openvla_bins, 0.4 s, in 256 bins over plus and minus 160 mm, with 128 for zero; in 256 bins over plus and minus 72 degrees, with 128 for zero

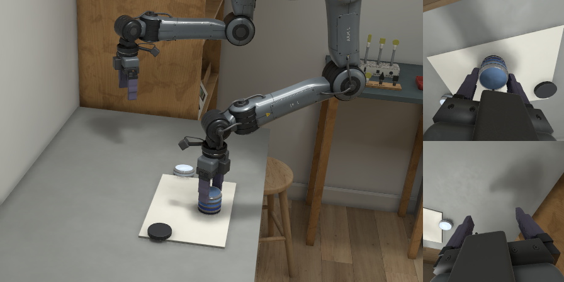R -273 -166 2085, -6 89 45, -38 -44 81, 94. L -3 143 1788, -7 88 46, -50 37 -78, 63. Base. Camera 1009, 7 -89 -46

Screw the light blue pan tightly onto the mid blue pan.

128 128 128 128 128 128 255 128 129 127 123 192 161 142 128 128 128
